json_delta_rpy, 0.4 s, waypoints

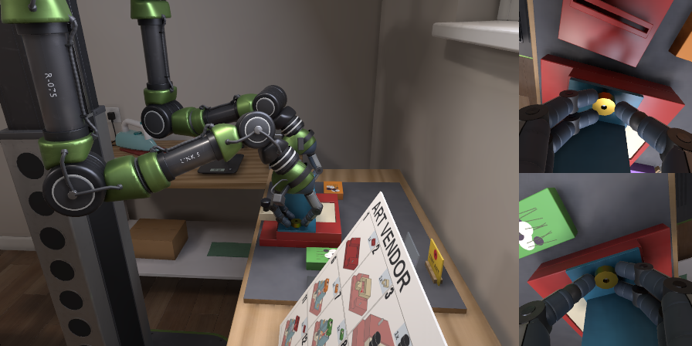R 455 -76 78, 5 21 -98, -96 26 0, 19, tips 0 -19 144, 12 19 146, -12 16 146. L 459 97 80, 3 -23 -97, 99 16 -1, 16, tips 0 18 143, 12 -16 145, -12 -14 144. Base. Camera 479 -816 506, -13 91 -39, 99 12 -5

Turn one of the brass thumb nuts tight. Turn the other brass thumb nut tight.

{"right": {"position": {"x": 1.0, "y": 0.1, "z": 0.4}, "rotation": {"roll": 0.1, "pitch": -0.2, "yaw": 18.3}, "grip": 0.00, "thumb": {"thumb_x": 0.0, "thumb_y": 21.7, "thumb_z": -9.9}, "index": {"index_x": 0.0, "index_y": -19.1, "index_z": -7.2}, "middle": {"middle_x": 0.0, "middle_y": -17.6, "middle_z": -7.3}}, "left": {"position": {"x": -0.8, "y": 0.3, "z": -1.9}, "rotation": {"roll": -0.1, "pitch": -0.3, "yaw": 18.7}, "grip": 0.00, "thumb": {"thumb_x": 0.0, "thumb_y": -19.4, "thumb_z": -7.9}, "index": {"index_x": 0.0, "index_y": 15.9, "index_z": -5.4}, "middle": {"middle_x": 0.0, "middle_y": 15.0, "middle_z": -5.3}}, "base": {"forward": 0.0, "left": 0.1, "turn_left": 0.0}}
